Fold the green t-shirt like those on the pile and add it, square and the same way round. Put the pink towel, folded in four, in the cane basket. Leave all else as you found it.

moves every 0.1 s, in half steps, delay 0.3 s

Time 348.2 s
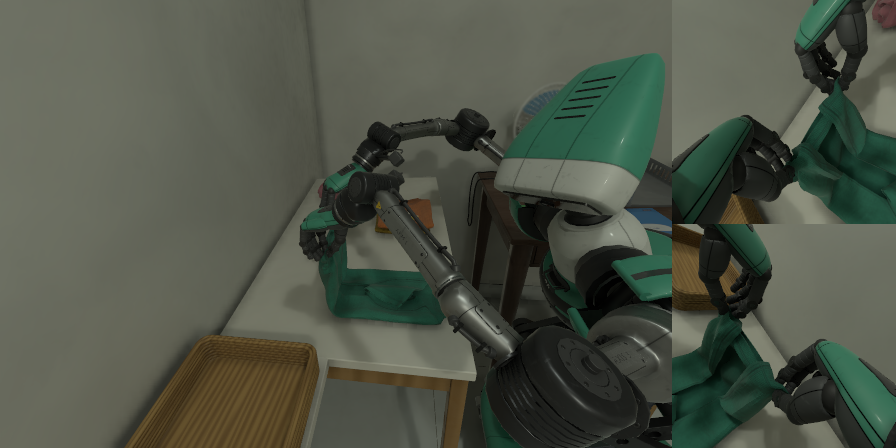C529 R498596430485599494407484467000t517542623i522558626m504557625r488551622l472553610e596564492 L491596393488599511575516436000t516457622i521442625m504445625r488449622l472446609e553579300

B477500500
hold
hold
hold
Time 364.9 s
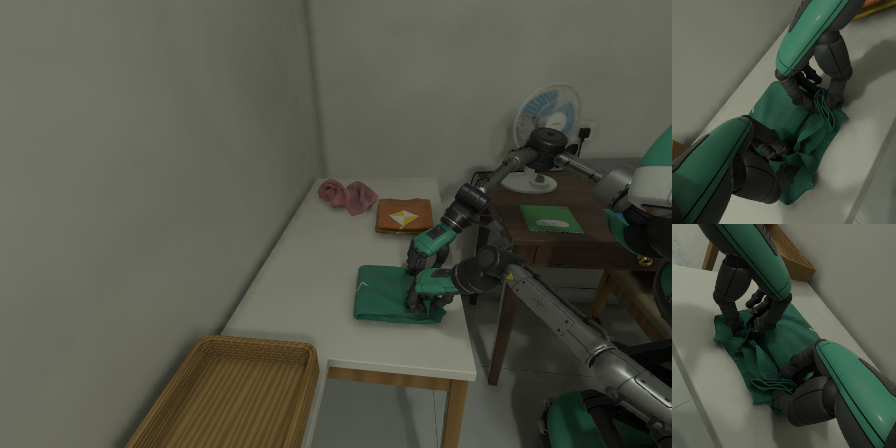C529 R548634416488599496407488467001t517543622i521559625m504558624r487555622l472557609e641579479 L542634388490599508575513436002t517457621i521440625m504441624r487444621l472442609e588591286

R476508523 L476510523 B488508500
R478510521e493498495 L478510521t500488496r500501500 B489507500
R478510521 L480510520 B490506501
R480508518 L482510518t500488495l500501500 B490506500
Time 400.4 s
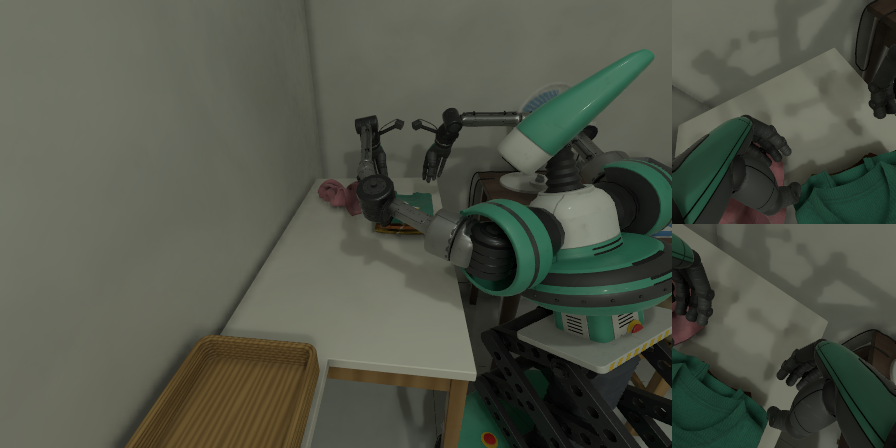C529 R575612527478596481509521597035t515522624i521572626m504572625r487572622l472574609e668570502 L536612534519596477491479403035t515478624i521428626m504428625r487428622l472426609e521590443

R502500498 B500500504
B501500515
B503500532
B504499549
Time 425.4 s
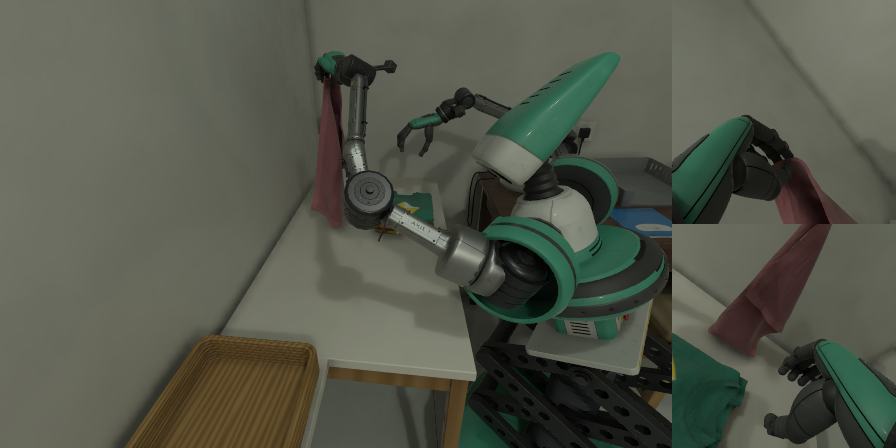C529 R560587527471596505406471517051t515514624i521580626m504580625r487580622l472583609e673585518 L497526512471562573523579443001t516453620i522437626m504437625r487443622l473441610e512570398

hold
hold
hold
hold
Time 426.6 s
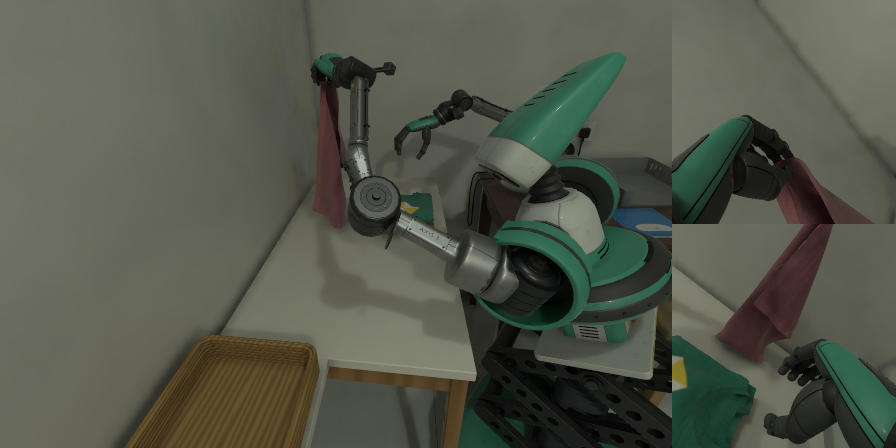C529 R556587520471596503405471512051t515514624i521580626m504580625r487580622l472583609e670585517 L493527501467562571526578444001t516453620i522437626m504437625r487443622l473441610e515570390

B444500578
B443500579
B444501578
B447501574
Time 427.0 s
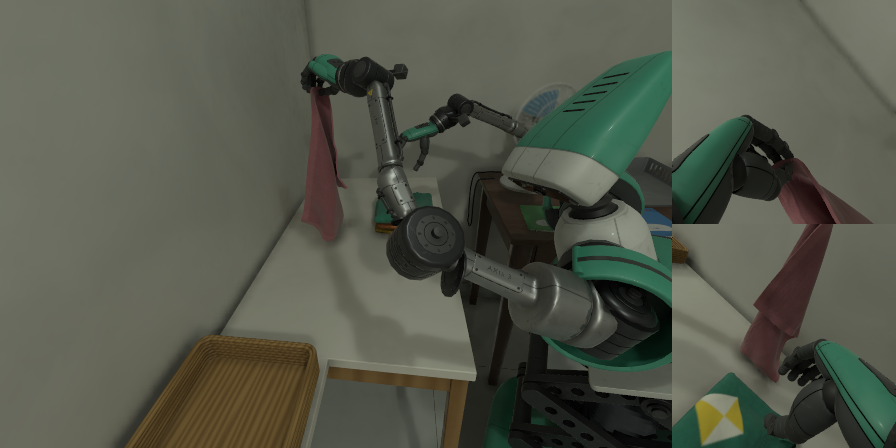C529 R548587488471596498405471494051t515514624i521580626m504580625r487580622l472583609e661585509 L490526458454562564537579450001t516453620i522437626m504437625r487443622l473441610e530570356

B452501566
B460501556
B469502543
B479502529
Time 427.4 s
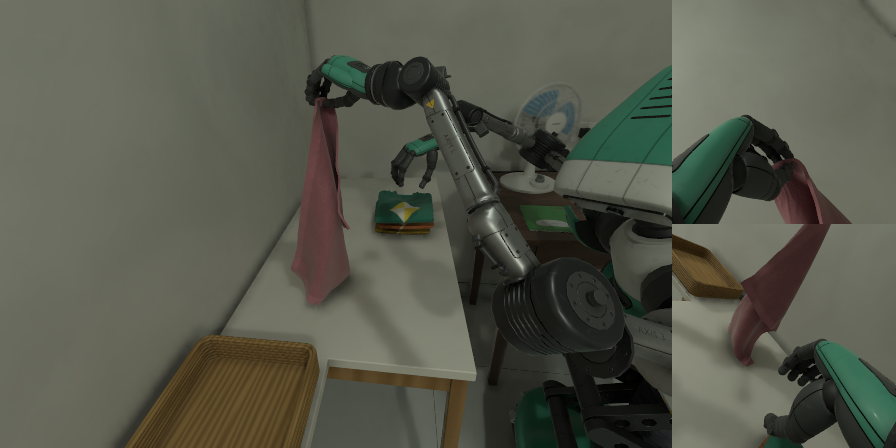C529 R546586453472596492408471474051t515514624i521580626m504580625r487580622l472583609e651585497 L496526410441561553546579459001t515453620i522437626m504437625r487443622l473441610e557570319

B490501514
hold
hold
hold
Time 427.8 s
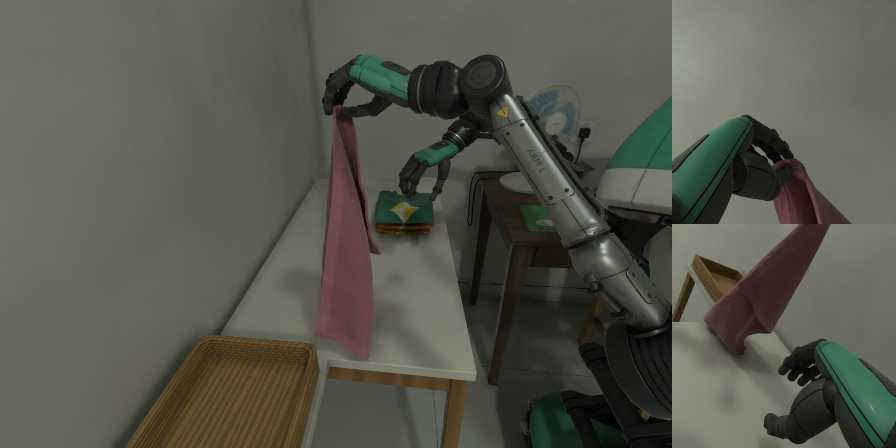C529 R548586434473596489412471464051t515514624i521580626m504580625r487580622l472583609e647585489 L503526387436561546550579465001t515453620i522437626m504437625r487443622l473441610e576570300

hold
hold
hold
hold
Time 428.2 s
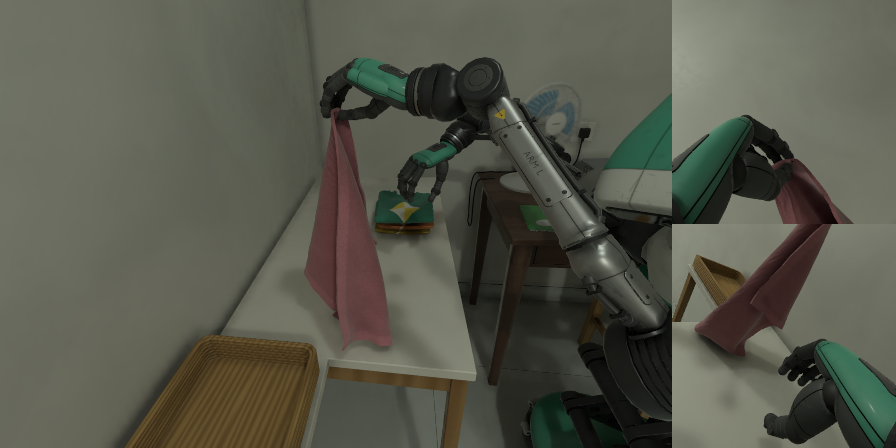C529 R547587435473596489412471464051t515514624i521580626m504580625r487580622l472583609e646585488 L502526387436562546551579465001t515453620i522437626m504437625r487443622l473441610e577570300

hold
hold
hold
hold
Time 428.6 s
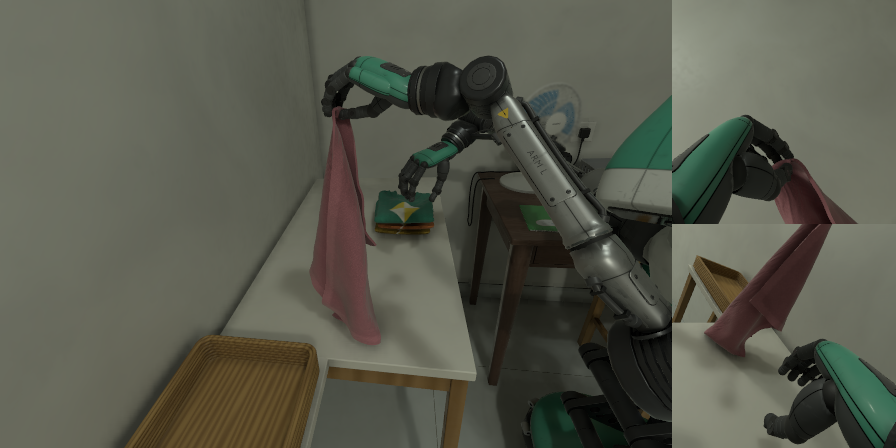C529 R547587435473596489412471464051t515514624i521580626m504580625r487580622l472583609e647585488 L502526387436562546550579465001t515453620i522437626m504437625r487443622l473441610e577570300

L502498500
hold
hold
hold
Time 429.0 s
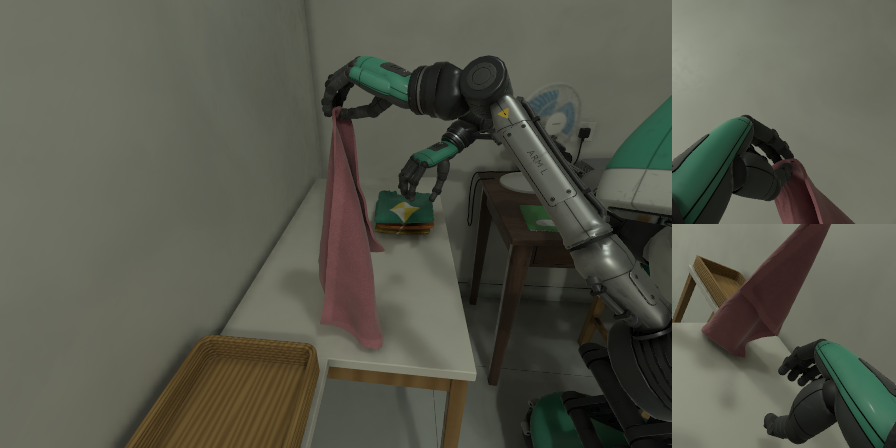C529 R547587435473596489412471464051t515514624i521580626m504580625r487580622l472583609e647585488 L502526387436562546550579465001t515453620i522437626m504437625r487443622l473441610e577570300

hold
hold
hold
hold
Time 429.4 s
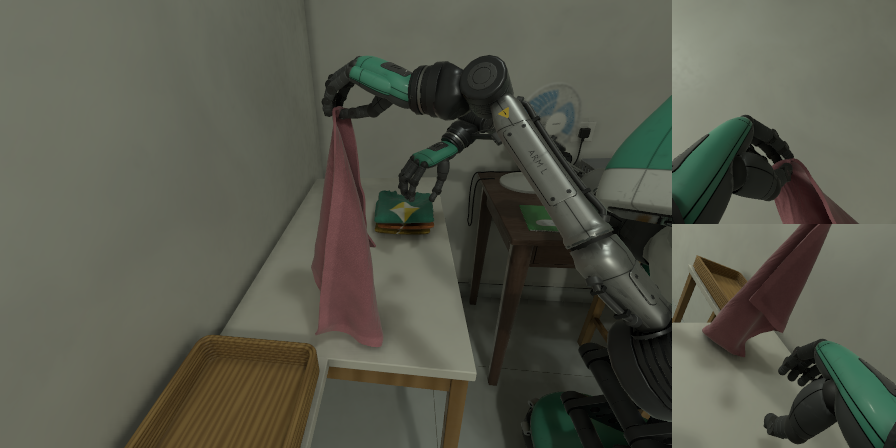C529 R547587435473596489412471464051t515514624i521580626m504580625r487580622l472583609e647585488 L502526387436562546550579465001t515453620i522437626m504437625r487443622l473441610e577570300

hold
hold
hold
hold
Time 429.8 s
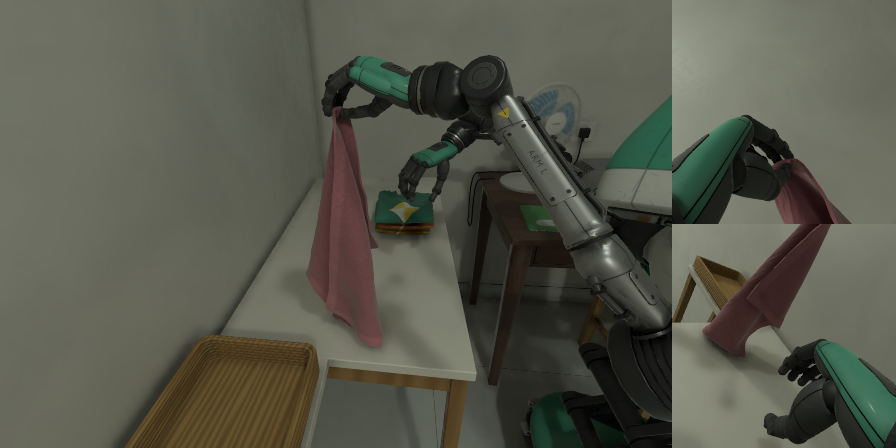C529 R547587435473596489412471464051t515514624i521580626m504580625r487580622l472583609e647585488 L502526387436562546550579465001t515453620i522437626m504437625r487443622l473441610e577570300

hold
hold
hold
hold
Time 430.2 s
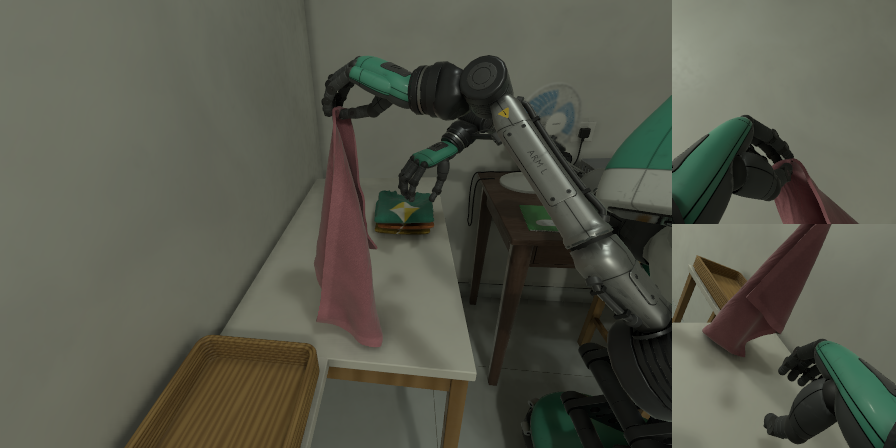C529 R547587435473596489412471464051t515514624i521580626m504580625r487580622l472583609e647585488 L502526387436562546550579465001t515453620i522437626m504437625r487443622l473441610e577570300

hold
hold
hold
hold
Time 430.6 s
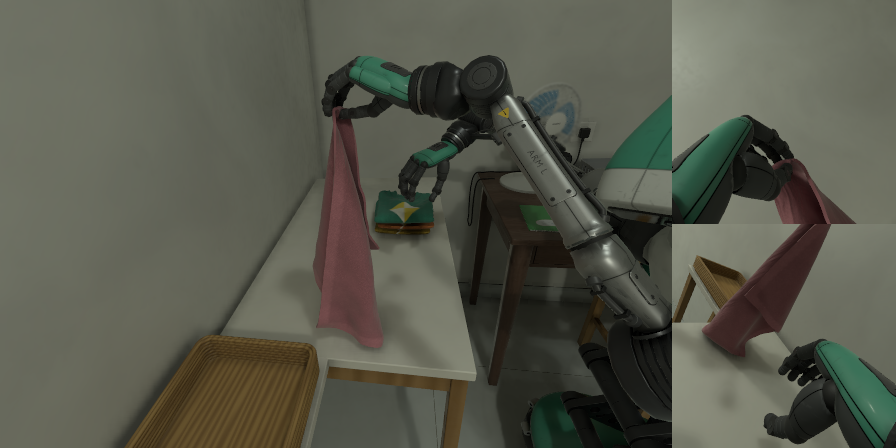C529 R547587435473596489412471464051t515514624i521580626m504580625r487580622l472583609e647585488 L502526387436562546550579465001t515453620i522437626m504437625r487443622l473441610e577570300

hold
hold
hold
hold
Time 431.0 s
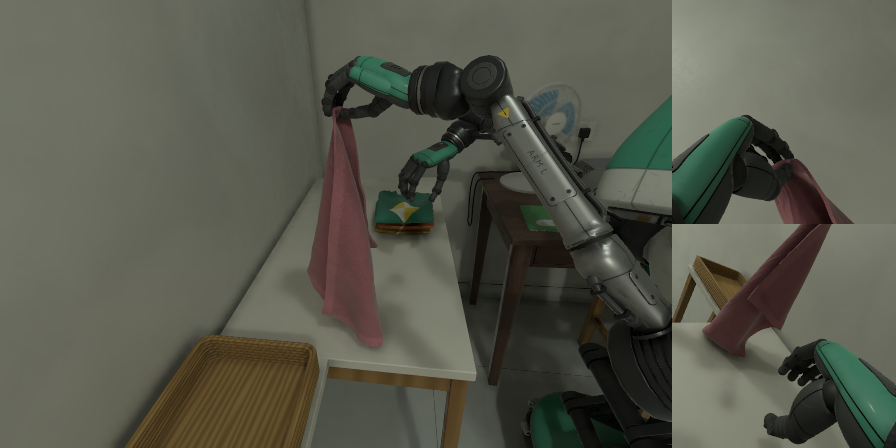C529 R547587435473596489412471464051t515514624i521580626m504580625r487580622l472583609e647585488 L502526387436562546550579465001t515453620i522437626m504437625r487443622l473441610e577570300

hold
hold
hold
hold
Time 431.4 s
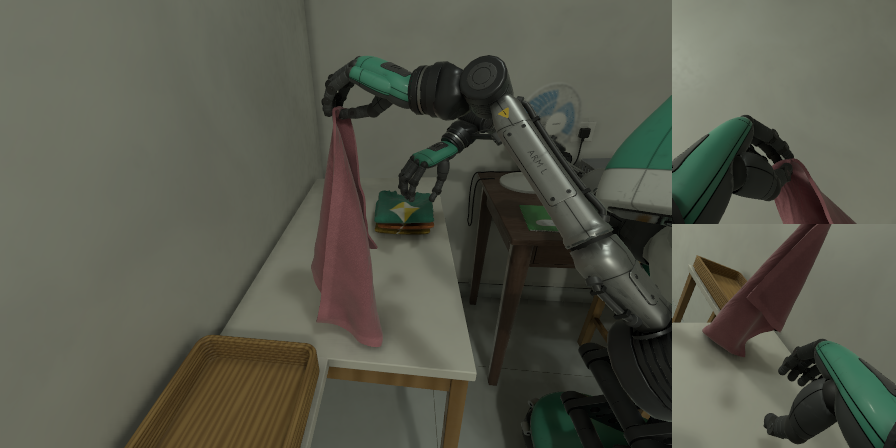C529 R547587435473596489412471464051t515514624i521580626m504580625r487580622l472583609e647585488 L502526387436562546550579465001t515453620i522437626m504437625r487443622l473441610e577570300

hold
hold
hold
hold
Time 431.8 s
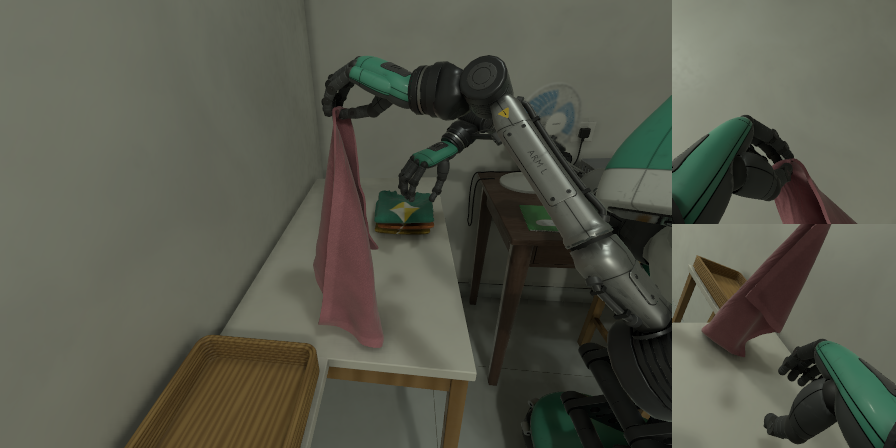C529 R547587435473596489412471464051t515514624i521580626m504580625r487580622l472583609e647585488 L502526387436562546550579465001t515453620i522437626m504437625r487443622l473441610e577570300

hold
hold
hold
hold
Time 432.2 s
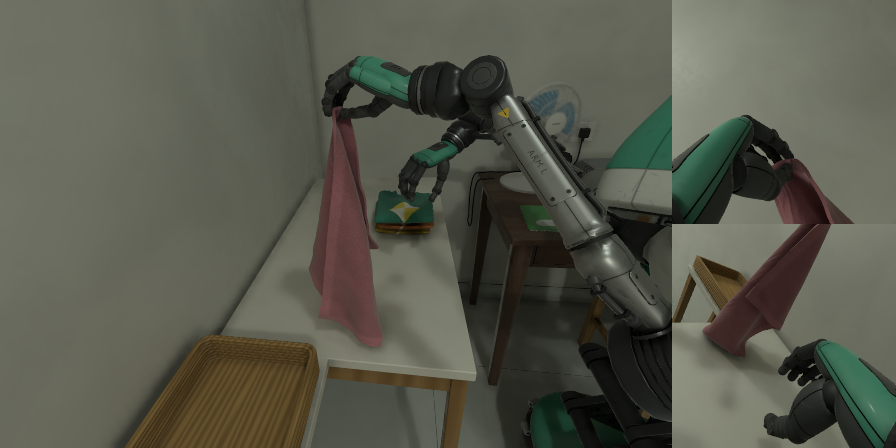C529 R547587435473596489412471464051t515514624i521580626m504580625r487580622l472583609e647585488 L502526387436562546550579465001t515453620i522437626m504437625r487443622l473441610e577570300

hold
hold
hold
hold
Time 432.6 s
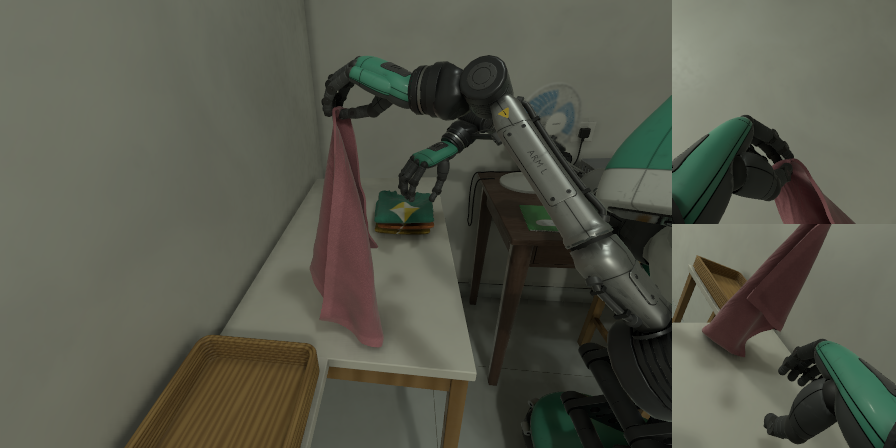C529 R547587435473596489412471464051t515514624i521580626m504580625r487580622l472583609e647585488 L502526387436562546550579465001t515453620i522437626m504437625r487443622l473441610e577570300

hold
hold
hold
hold
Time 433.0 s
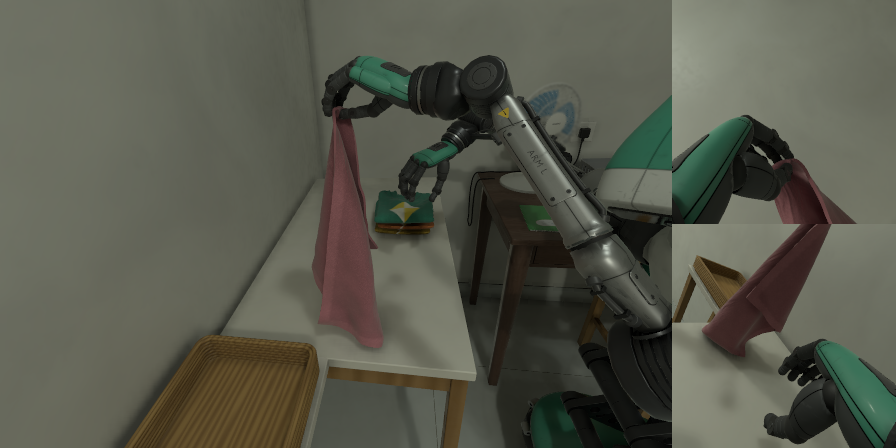C529 R547587435473596489412471464051t515514624i521580626m504580625r487580622l472583609e647585488 L502526387436562546550579465001t515453620i522437626m504437625r487443622l473441610e577570300

hold
hold
hold
hold
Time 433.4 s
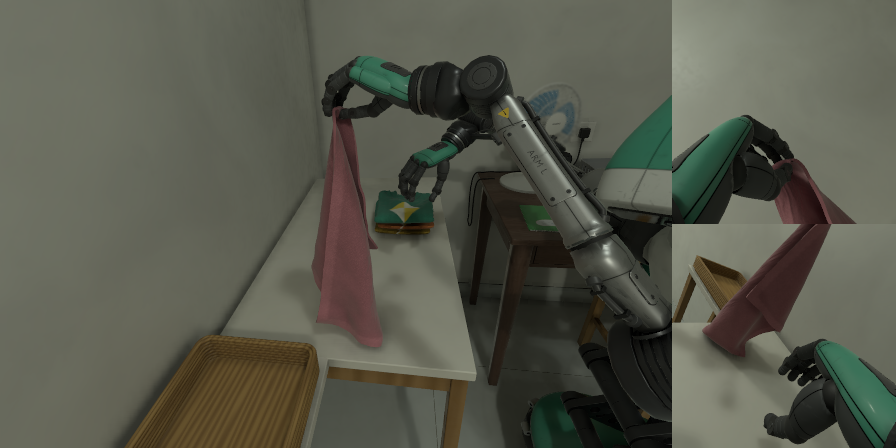C529 R547587435473596489412471464051t515514624i521580626m504580625r487580622l472583609e647585488 L502526387436562546550579465001t515453620i522437626m504437625r487443622l473441610e577570300

hold
hold
hold
R502498498495502505500 L502496502500496502500
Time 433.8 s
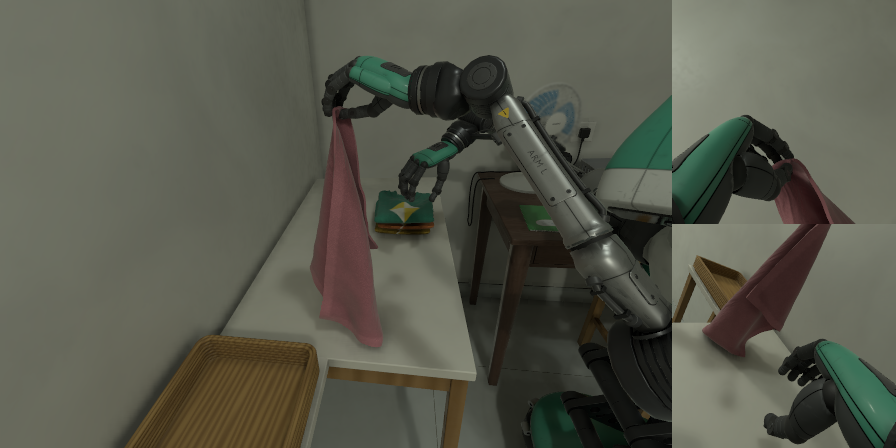C529 R547587435473596489412471464051t515514624i521580626m504580625r487580622l472583609e647585488 L502526387436562546550579465001t515453620i522437626m504437625r487443622l473441610e577570300

R503496494489506507500t500499500i500501500r500501500 L504492504500492502500
R505494491483510512500 L507488507500488502500
R505494489478512517500 L507484507502484504500
R505494487474514519500 L507484509502482504500
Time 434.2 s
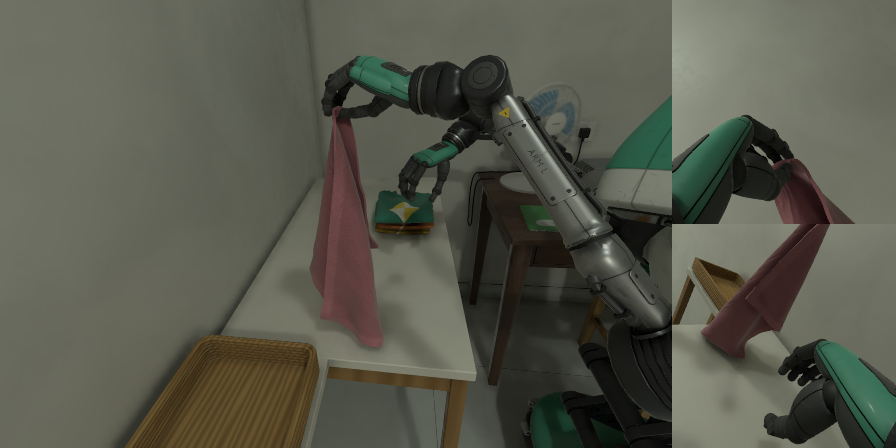C529 R547586434471595487412468465051t515514624i521580626m504580625r487580622l472583609e647585489 L502526387435561545551579466001t515453620i522437626m504437625r487443622l473441610e577570300

R504494485472514519500m500501500l500501500 L507484509502482504500
R502494484472514521500 L507484509502482504500
R502496484472516521500 L507484507500482504500
R502496482472516519500 L507486507500482504500
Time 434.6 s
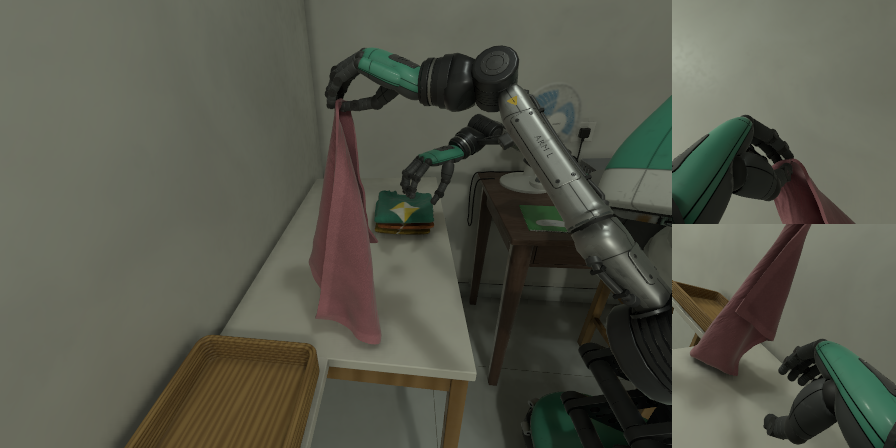C529 R548585432459588475414454479052t515513624i522580626m504580625r487581622l472583609e652588490 L503523389429560538553580472001t515453620i522437626m504437625r487443622l473441610e578568302

R502496482472514519500r500501500 L507486507500482504500
R500496480472514521500 L507488507502482504500
R500498480472516521500 L507488507502484504500
R499498478472516519500 L505488505500484504500
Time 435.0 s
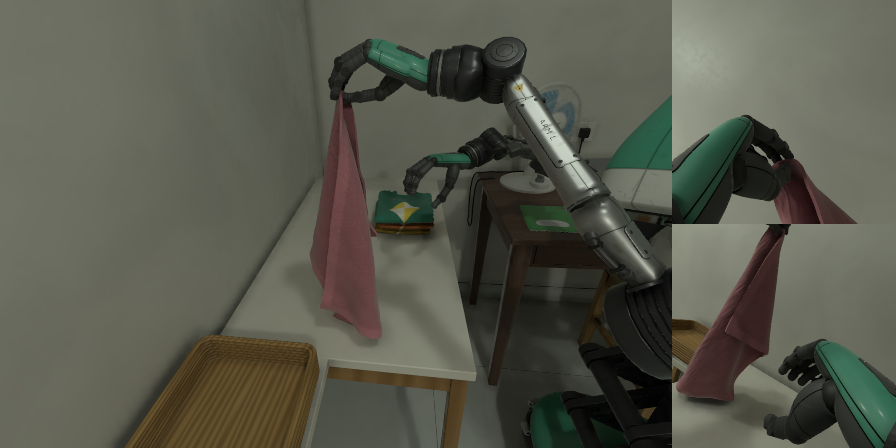C529 R547584428444575465420440498053t515513624i522580626m504581625r487581622l472584609e658592491 L504520390424557529554582479001t515453620i522437626m504437625r487443622l473441610e579564307

R499496478470514520500t500499500i499501500m500501500 L505490505500484504500
R499494478470514520500 L505490505500486504500
R497496478472516521500i500501500l500501500 L505492505500486504500
R495496476472516521500 L504490504500486504500
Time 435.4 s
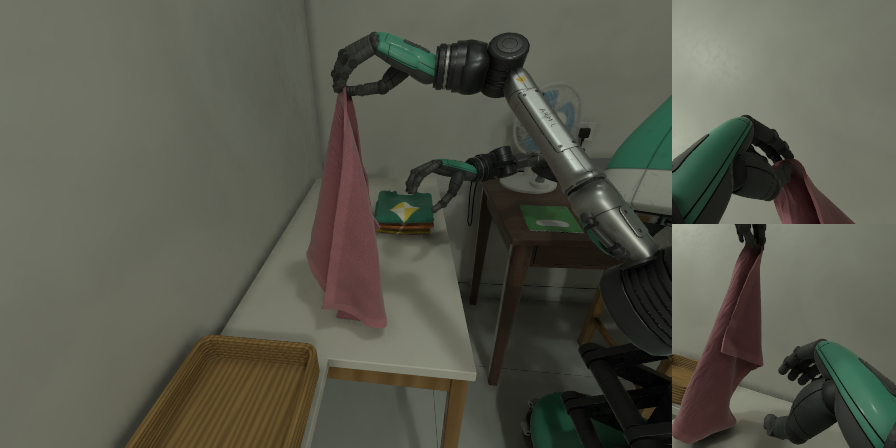C529 R546583423431559458430431519053t515513624i521580626m504581625r487582622l472584609e660595492 L505518391419555521554583486001t514453620i522437626m504437625r487443622l473441610e581562311

R493494475472514521500r501501500e457502495 L505492505500486504500
R493494475472514521500e449500492 L504492504500488502500
R493494475472516521500 L507492505500488502500
R491498473470516520500 L504492504500488502500
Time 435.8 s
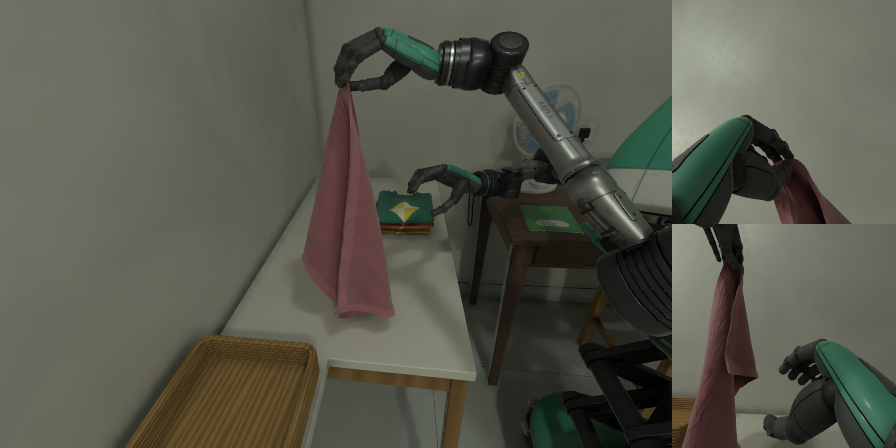C529 R545582419419539456443428539054t515512624i521581626m504582625r487582622l472585609e656596492 L506516392416553513553585492001t514453620i522437626m504437625r487443622l473441610e582560316

R489496471470514522500t500499500i500501500m500501500 L505494505500488504500
R487496471472514521500 L502494502500488502500
R489496471474516519500 L502496504500488502500
R489496473474514517500 L502494502500490502500
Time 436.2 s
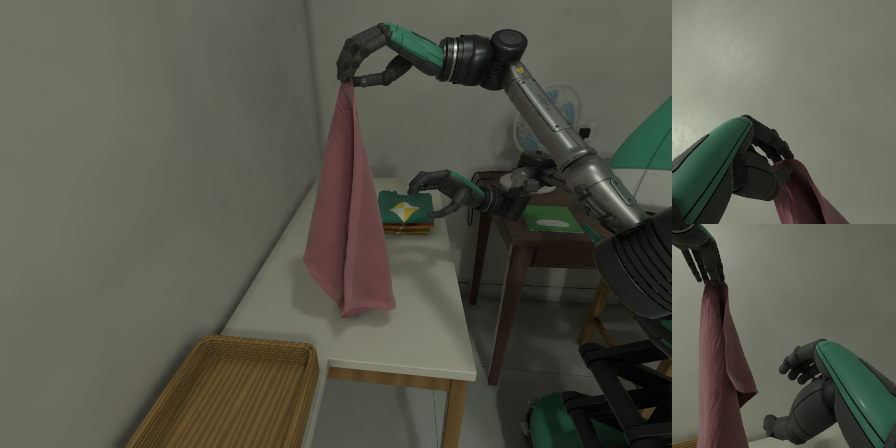C529 R543580414410519460459430559055t515512624i521582626m504582625r488583622l472585609e644597489 L506515392415552506552585496001t514453620i522437626m504437625r487443622l473441610e584558320

R489496475478512517500r500501500l500501500 L504496504500492502500
R490498481484510514500e448510468 L502496500500494502500
R494498487487508510500e461504472
R499498492
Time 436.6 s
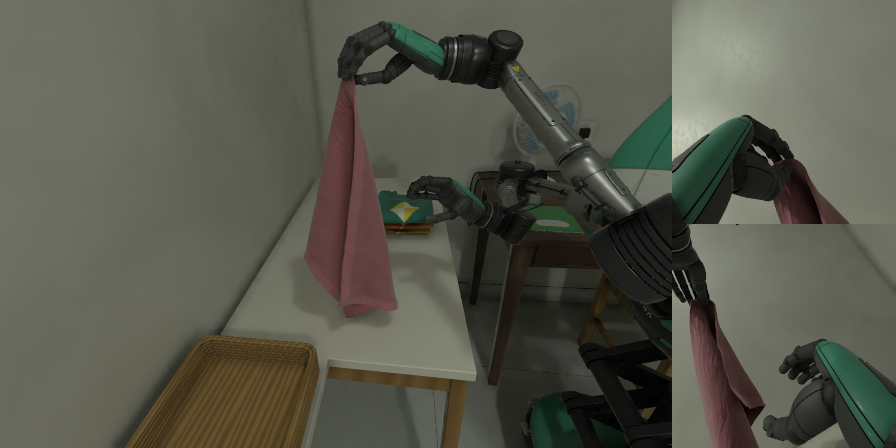C529 R541578408406499467474438574056t515511624i521582626m504583625r488583622l472585609e628601483 L507514393414551500551586500001t514453620i522437626m504437625r487443622l473441610e586557325

R500500496 L502500500500498500500
R500498500500500500500
hold
hold
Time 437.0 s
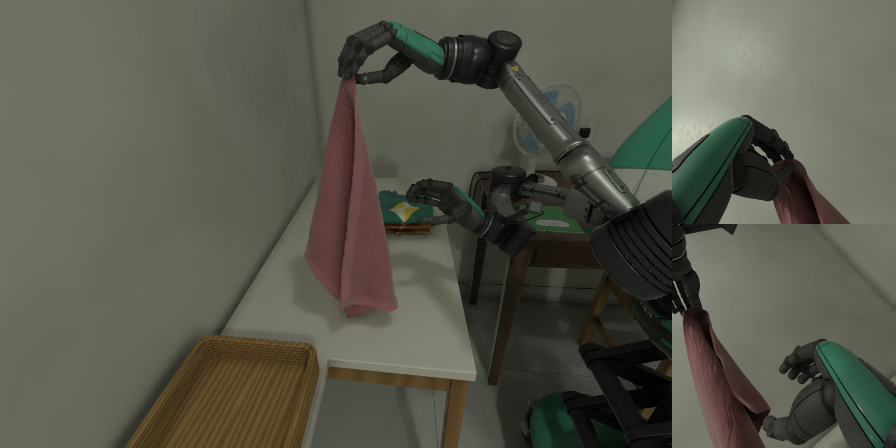C529 R540578406405491471481443580056t515511624i521582626m504583625r488583622l472586609e620603478 L507514393414550498550586501001t514453620i522437626m504437625r487443622l473441610e586557326

hold
hold
R502502498
hold
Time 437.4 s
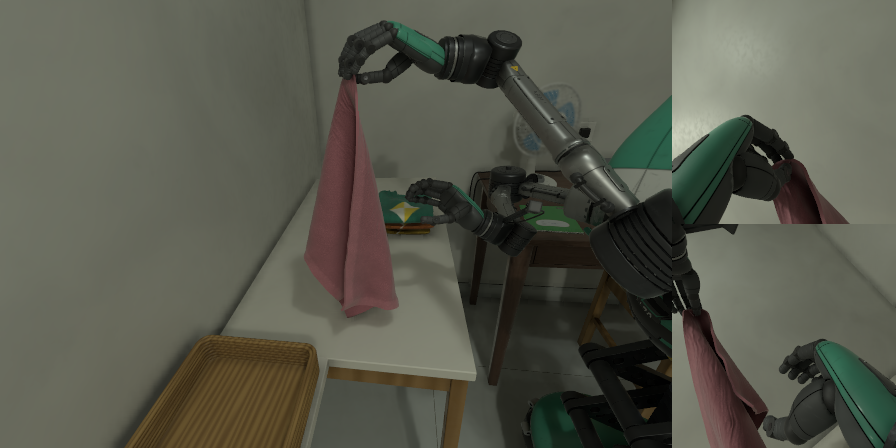C529 R540578406405491471481443580056t515511624i521582626m504583625r488583622l472586609e620603478 L507514393414550497550586502001t514453620i522437626m504437625r487443622l473441610e587557326

hold
R500498500
hold
hold
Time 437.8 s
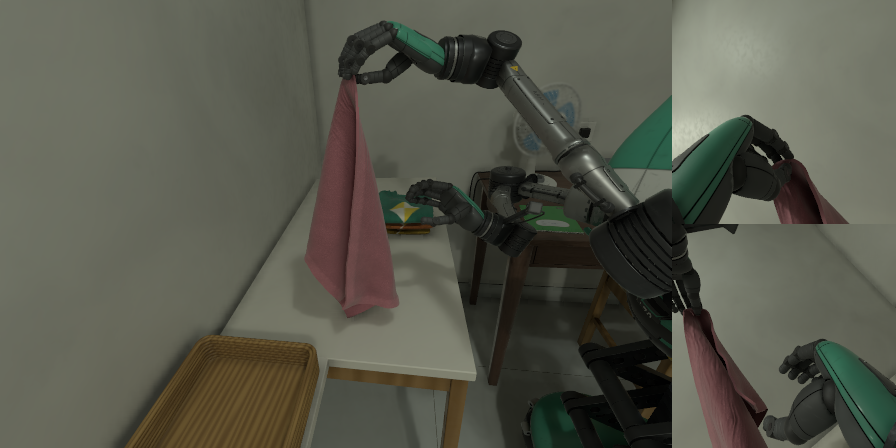C529 R540578406405491471481443580056t515511624i521582626m504583625r488583622l472586609e620603477 L507514393414550497550586502001t514453620i522437626m504437625r487443622l473441610e587557326

hold
hold
hold
hold
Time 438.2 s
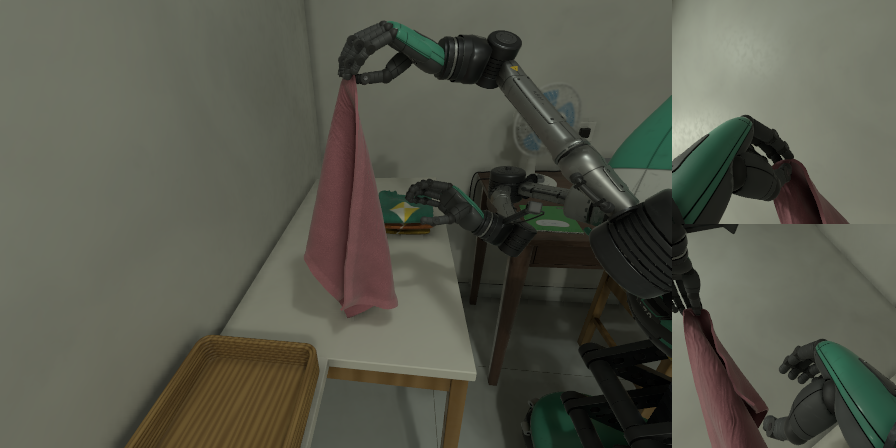C529 R540578406405491471481443580056t515511624i521582626m504583625r488583622l472586609e620603477 L507514393414550497550586502001t514453620i522437626m504437625r487443622l473441610e587557326

hold
hold
hold
hold
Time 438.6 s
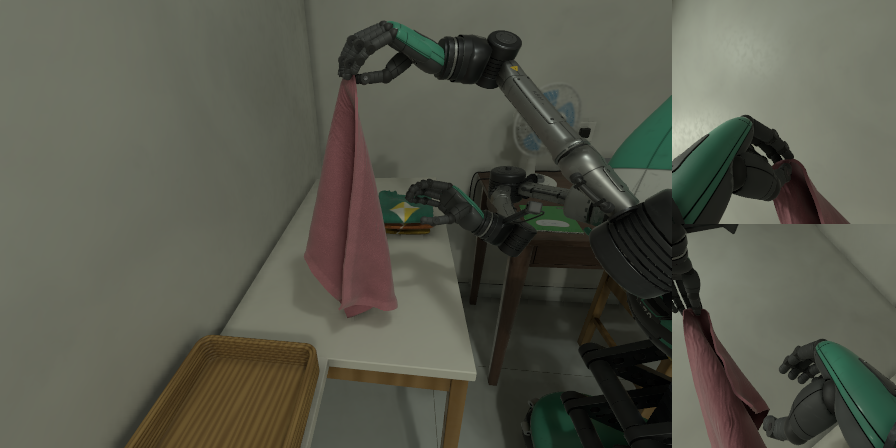C529 R540578406405491471481443580056t515511624i521582626m504583625r488583622l472586609e620603477 L507514393414550497550586502001t514453620i522437626m504437625r487443622l473441610e587557326

hold
R491494495498504496500t500502500m500499500r500498500l501497500
R479490488493508495500t501506500i500497500m500498500r500494500l501494500
R464484482489514491500t500502500i500498500r500498500l500499500
R455482479486516487500t500505500i500495500m500495500r500495500l500496500
R451482479488516487500t500504500i500495500m500495500r500495500l500496500e445486444
R450486484491514489500i500495500m500495500l500496500e456484451 Le504494496
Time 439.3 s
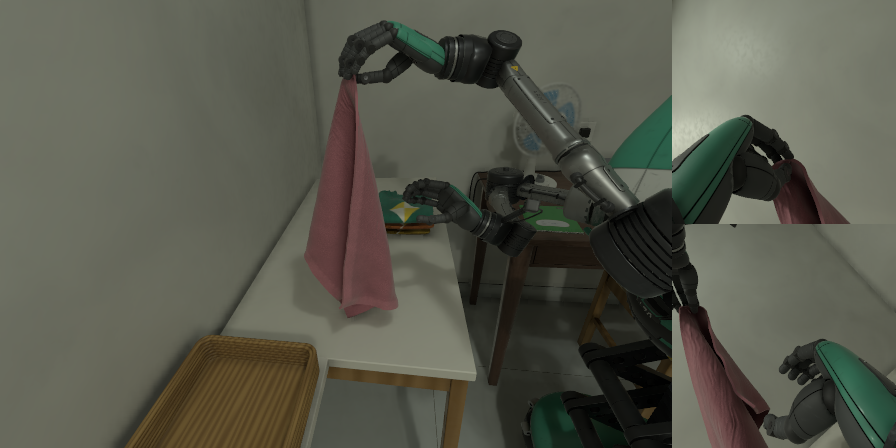C529 R537577405403493475483446582052t515514624i521581626m504581625r488580622l473581609e617603475 L507514393414550497550586502001t514453620i522437626m504437625r487443622l473441610e587557326

R450490490493510493500t500504500i500495500m500495500r500496500l500496500e467490460
R453494495m500499500e481496474 L502496500
R454500499t501510498i500494499m500497499e488500483
R456500503t500501500i500498500m500499500
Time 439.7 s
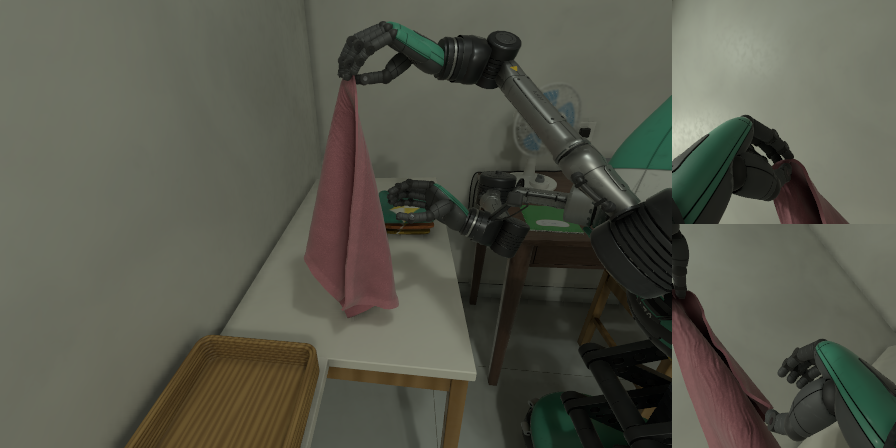C529 R526574401401499486488454588042t515518624i521576626m504576625r488575622l473578609e606601465 L507514393414550497550586502001t514453620i522437626m504437625r487443622l473441610e587556326

R462502502i500501500
R468500504i500502500
R476500503
R484500502
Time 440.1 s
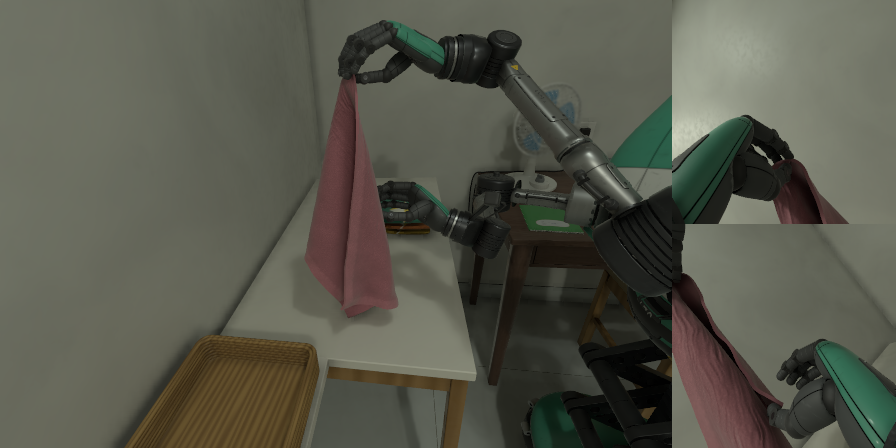C529 R517574401401500487488455588033t516524624i521571625m504573625r488573622l473576609e603601460 L507514393414550497550586502001t514453620i522437626m504437625r487443622l473441610e587556326

R492500501
hold
hold
hold
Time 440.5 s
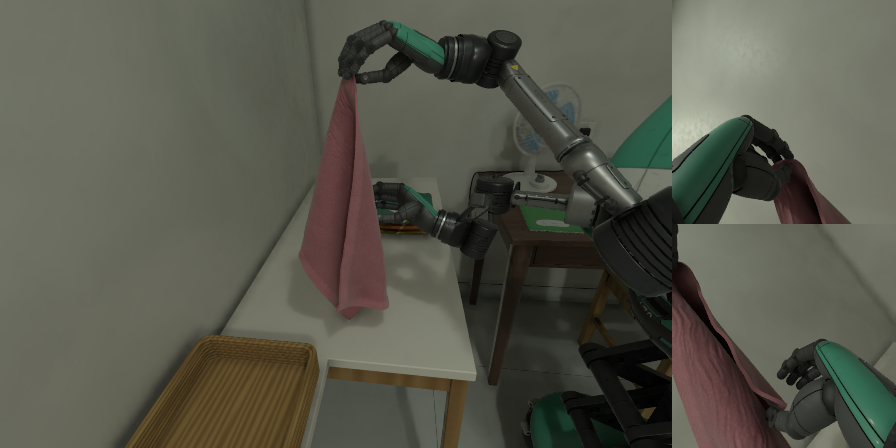C529 R512574402401500487488455588037t515521624i521573625m504573625r488573622l473576609e602601458 L507514393414550497550586502001t514453620i522437626m504437625r487443622l473441610e587556326

hold
hold
hold
hold
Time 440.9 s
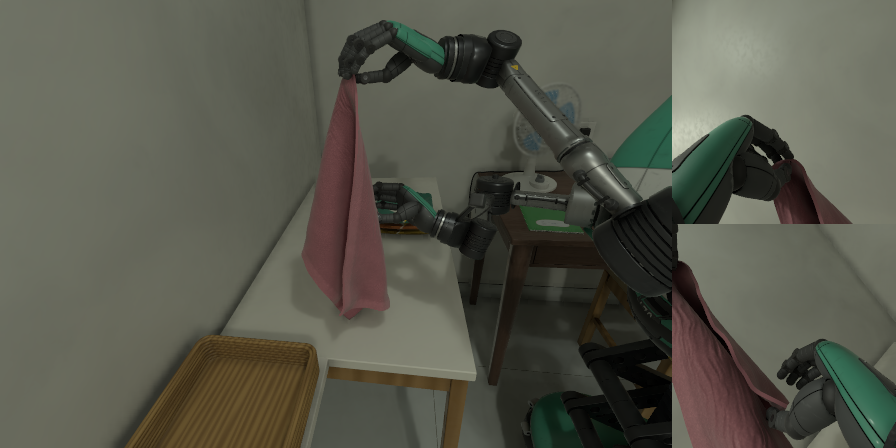C529 R512574402401500487488455588037t515521624i521573625m504573625r488573622l473576609e602601458 L507514393414550497550586502001t514453620i522437626m504437625r487443622l473441610e587556326

hold
hold
hold
R500500498t500503500i500497500m500496500r500496500l500497500
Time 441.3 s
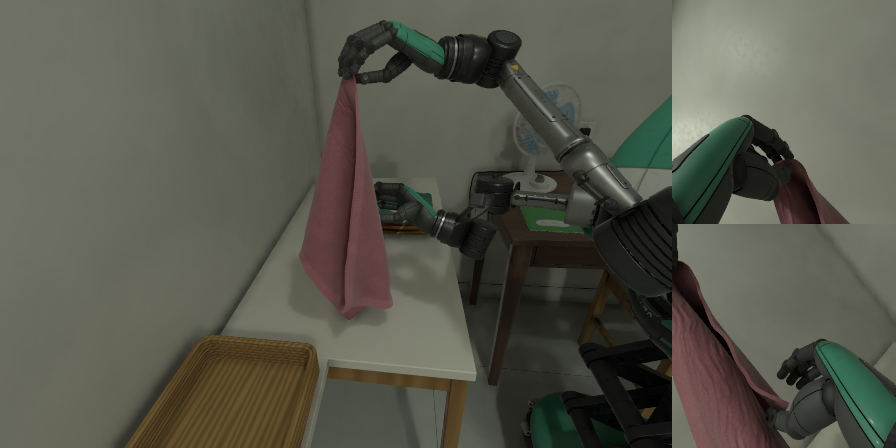C529 R512574402401500487488455588037t515521624i521573625m504573625r488573622l473576609e602601458 L507514393414550497550586502001t514453620i522437626m504437625r487443622l473441610e587556326

R497500494t500506499m500498499r500494500l500494500
R497502492t500502500i500499500m500498500r500497500l500499500
R497502494t500504500i500496500m500495500r500494500l500496500
R499502494i500496500m500496500r500494500l500495500
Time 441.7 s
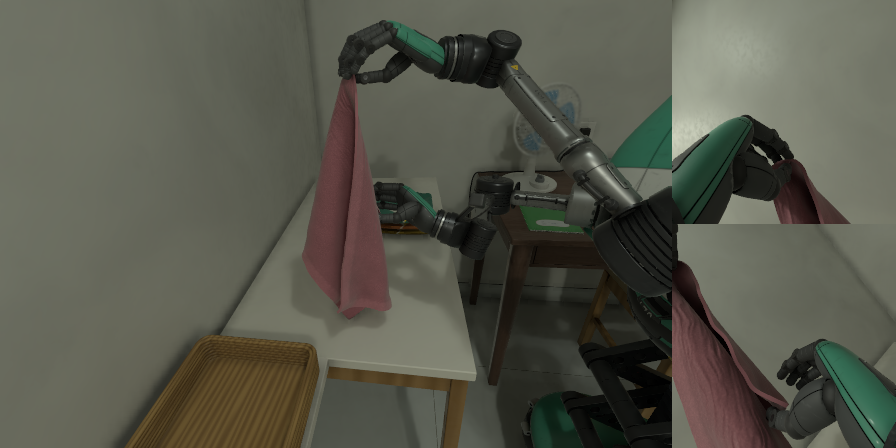C529 R512574402401500487488455588034t515522624i521571625m504572625r488572622l473574609e602601458 L507514393414550497550586502001t514453620i522437626m504437625r487443622l473441610e587556326

R501502494t500506500i500493500m500493500l500492500
R503502494t500509500i500490500m500495500r500494500
R503502494t500503500i500495500m500495500r499494500l500494500
R501500494t500503500i500495500m500495500r500494500l500494500
